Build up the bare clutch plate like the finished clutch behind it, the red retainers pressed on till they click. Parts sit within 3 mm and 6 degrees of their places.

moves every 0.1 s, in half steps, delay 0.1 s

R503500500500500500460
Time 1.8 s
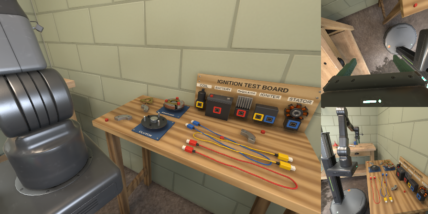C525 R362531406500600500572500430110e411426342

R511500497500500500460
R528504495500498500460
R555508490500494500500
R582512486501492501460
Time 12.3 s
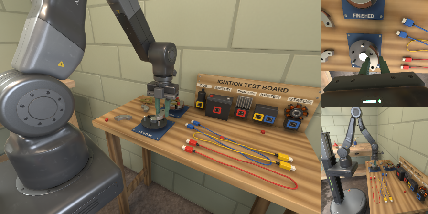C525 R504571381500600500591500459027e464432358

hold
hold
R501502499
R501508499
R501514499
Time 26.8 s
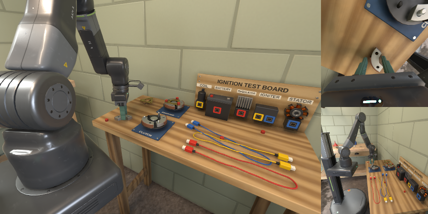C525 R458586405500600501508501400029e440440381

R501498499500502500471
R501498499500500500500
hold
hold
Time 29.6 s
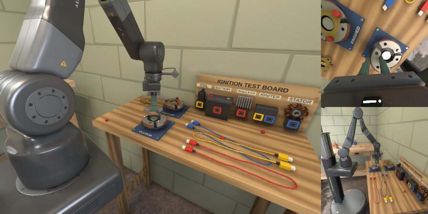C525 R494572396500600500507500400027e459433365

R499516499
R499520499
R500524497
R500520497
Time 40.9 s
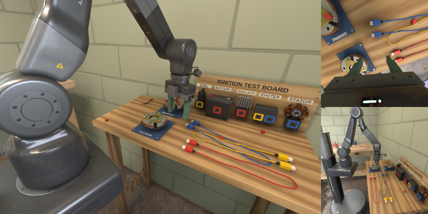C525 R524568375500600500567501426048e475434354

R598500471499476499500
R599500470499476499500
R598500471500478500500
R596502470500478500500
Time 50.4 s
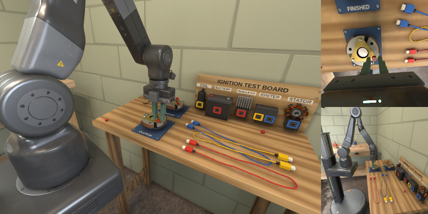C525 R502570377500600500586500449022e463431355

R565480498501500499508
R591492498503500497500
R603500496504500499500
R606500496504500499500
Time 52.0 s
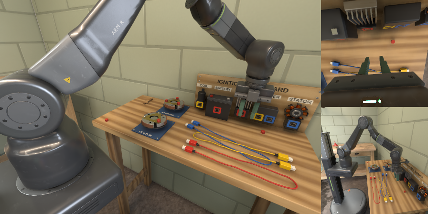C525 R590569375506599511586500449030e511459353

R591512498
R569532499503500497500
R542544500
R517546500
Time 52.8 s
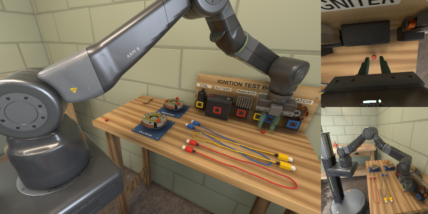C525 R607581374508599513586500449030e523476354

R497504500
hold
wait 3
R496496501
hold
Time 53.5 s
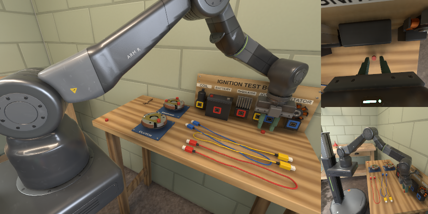C525 R607582375508599513586500449030e523476354

hold
hold
R496508499
R494518500
R496518501
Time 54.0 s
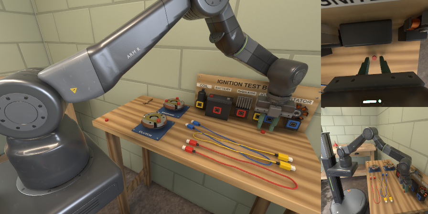C525 R607584374508599513586500449030e524477354

R496512501
R497508500
R497504500
hold
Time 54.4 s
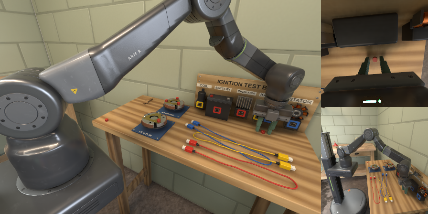C525 R606587375508599513586500449030e524478354

R497498500500500500470
hold
hold
hold
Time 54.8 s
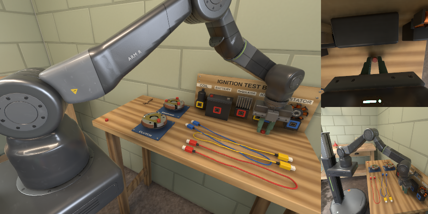C525 R606587375508599513586500449014e524478354

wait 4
R497482500
R497462500
R494434500
R490416501
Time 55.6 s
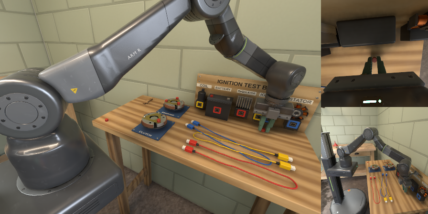C525 R606581375508599513586500449014e522474354

R466424505
R438448511
R412472516
R398490519
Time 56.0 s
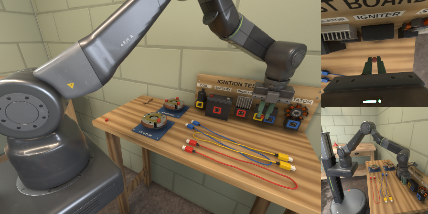C525 R594567377508599513586500449014e512460353

R392498519
R390500519
R390498519
R392498519
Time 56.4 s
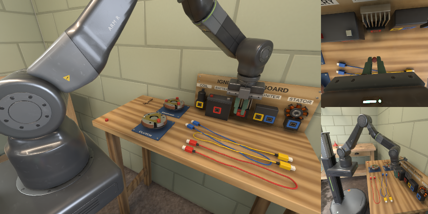C525 R570567381508599513586500449014e498448355

R392498519
R392500519
R392500519
R392498519
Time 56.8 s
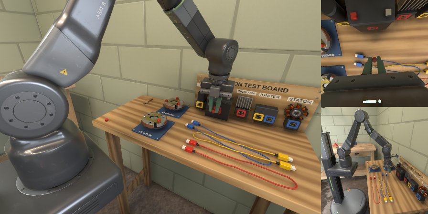C525 R550567385508599513586500449014e485440356

R392498519
R394500518
R394500518
R392498519
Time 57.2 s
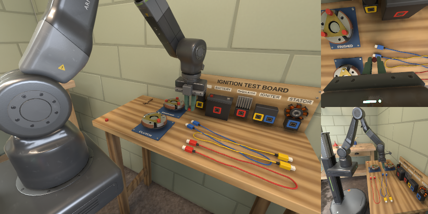C525 R524568390508599513586500449014e471434357

R395498519
R401500516
R422506512
R449510508
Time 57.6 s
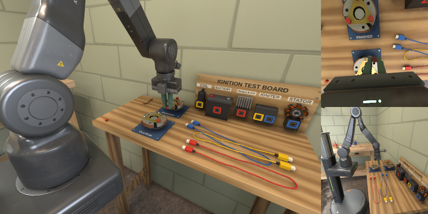C525 R503568394508599513586499449014e460431358

R473514504
R490516501
R499512499
R501506499
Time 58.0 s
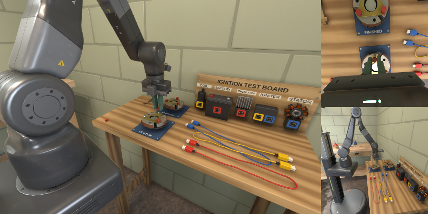C525 R499571394508599513586500449014e460432360

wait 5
R500500497
hold
hold
hold
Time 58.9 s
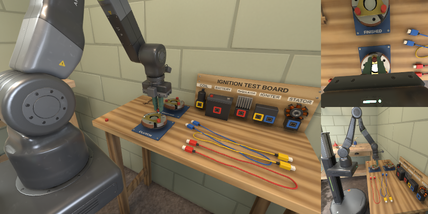C525 R500572394508599513586500449014e460432361

R500504500
R500508500
R501512499
R500514497
R499514499
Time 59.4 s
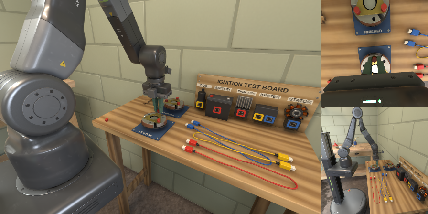C525 R500574394508599513586500449014e462433363

R499516499
R499516499
R499520499
R499522499
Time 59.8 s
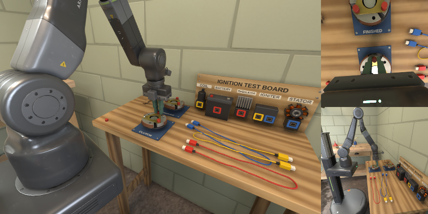C525 R500575394508599514586500449014e462434364

hold
hold
R500512497
R500506497
R500502497
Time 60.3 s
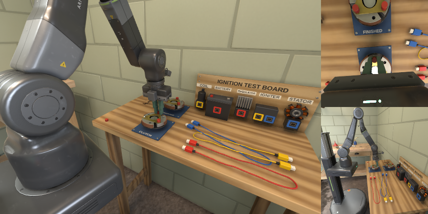C525 R500575394508599514586500449014e462434364

R500496497
hold
hold
hold
R499496499500500500510
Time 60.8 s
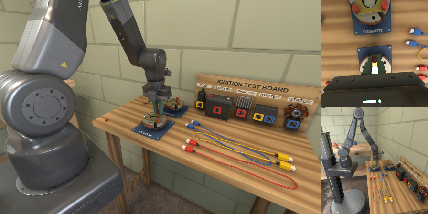C525 R500575394508599513586500449014e462434364

R499496499500500500508
hold
hold
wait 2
R499490499
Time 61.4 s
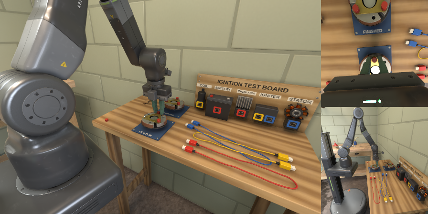C525 R500575394508599513586500449022e462434364

R499476499
R484468498
R460470500499500501500
R432480502494500503508
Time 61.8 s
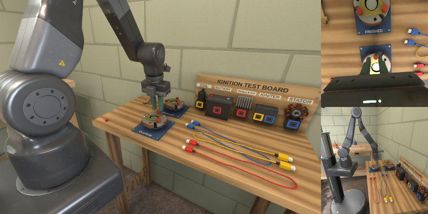C525 R494569394507599512586500449022e457430358

R408492506493500504500
R395498508493500504500
R391500506494500503500
R391502506494500506500
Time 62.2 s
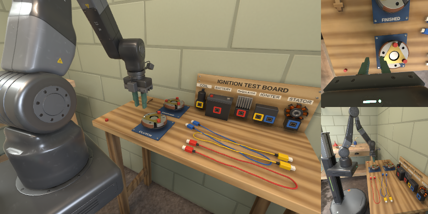C525 R474568396505600508586499449030e445428357

R391502506494500506500
R391500506494500506500
R391502506493500507500
R402514506494500506500
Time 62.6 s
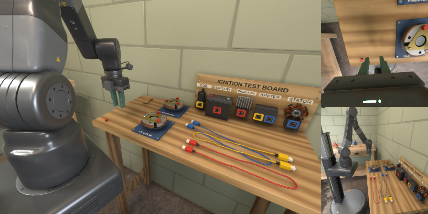C525 R450569398502600503586500449030e434427357

R424532505496500504500
R452546503
R479550501
R496542499
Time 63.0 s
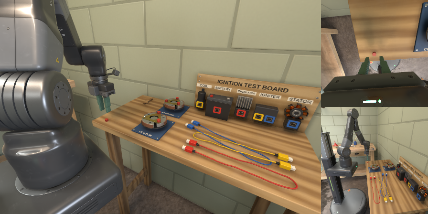C525 R439577398501600500586500449030e427432368

R501528499499500501500
R501516499
R500508500
hold
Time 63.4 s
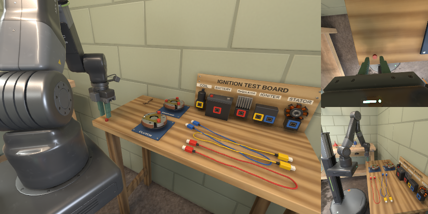C525 R439582399500600500586500449030e426435373

R501500499
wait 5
R501500499
hold
hold
R501510496
R501520496
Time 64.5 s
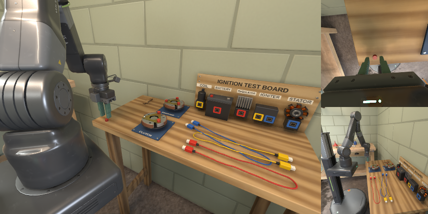C525 R439583398500600500586500449030e426436375

R503520497
R501514499
R500510497
R501506499
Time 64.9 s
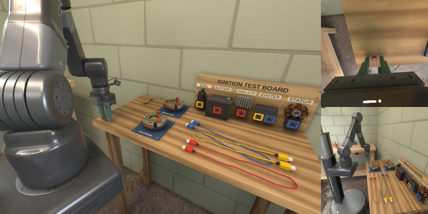C525 R439587398500600500586500449030e426439379

R501502499
hold
R500498497501500501470
hold
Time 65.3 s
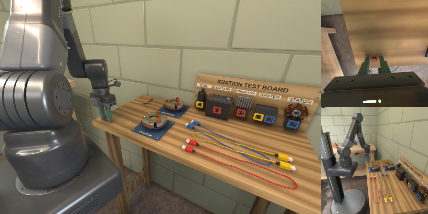C525 R439587398500600500586500449030e426439379

R501500499
hold
hold
hold
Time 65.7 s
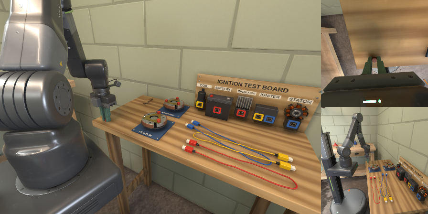C525 R439587398500600500586500449014e426439379

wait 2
R501484499
R501464499
R503438497
R507418496
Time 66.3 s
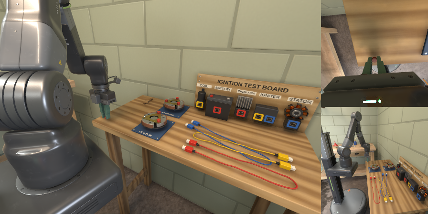C525 R439580398500600500586500449014e427433370

R531426489
R558448482
R582476478
R596494472
